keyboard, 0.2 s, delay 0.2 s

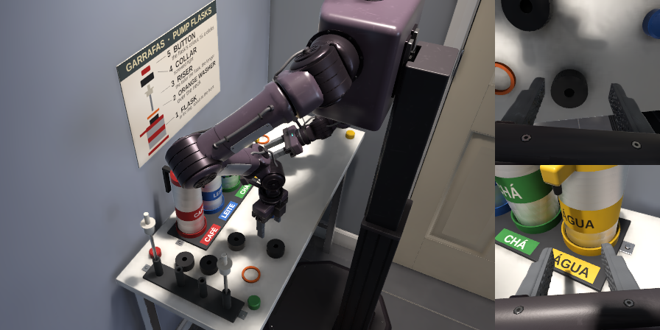R 74 1029 1211, -87 49 -4, -4 0 100, 50. L 65 1025 865, 0 100 0, 64 0 76, 69. Base. Camera 1111, 0 67 74, 100 0 0

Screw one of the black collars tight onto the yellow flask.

L> d5 f6 s7 q1
